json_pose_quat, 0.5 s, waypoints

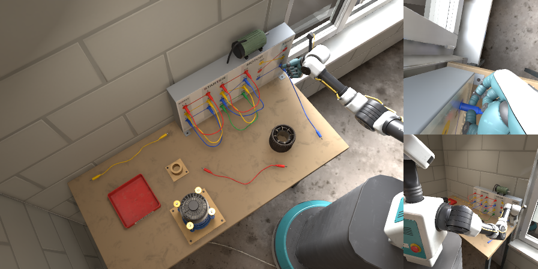R 609 -512 99, 81 31 -49, -31 -48 -82, 0, tips 16 36 106, 18 57 109, 7 45 62, -10 43 56, -22 42 51. Base. Camera 483 413 1418, 22 -33 -92, -89 -45 -5
{"arm": {"position": [0.609, -0.512, 0.099], "rotation": [0.359, -0.785, 0.362, -0.353], "gripper": 0.000, "thumb": [0.016, 0.036, 0.106], "index": [0.018, 0.057, 0.109], "middle": [0.007, 0.045, 0.062], "ring": [-0.010, 0.043, 0.056], "little": [-0.022, 0.042, 0.051]}, "base": [0.000, 0.000, 0.000]}

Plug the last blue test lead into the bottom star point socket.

{"arm": {"position": [0.612, -0.514, 0.099], "rotation": [0.359, -0.785, 0.362, -0.352], "gripper": 0.014, "thumb": [0.017, 0.026, 0.107], "index": [0.017, 0.067, 0.108], "middle": [0.007, 0.044, 0.068], "ring": [-0.010, 0.042, 0.059], "little": [-0.022, 0.041, 0.054]}}
